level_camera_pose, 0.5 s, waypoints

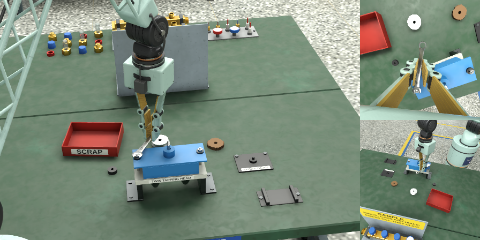R -114 983 1376, -3 100 1, 91 3 -42, 12. Base. Camera 1137, -2 57 82, 100 3 0
R471746594497600501591503458012 B500500500

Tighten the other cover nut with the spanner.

R475746592500600500589501455000
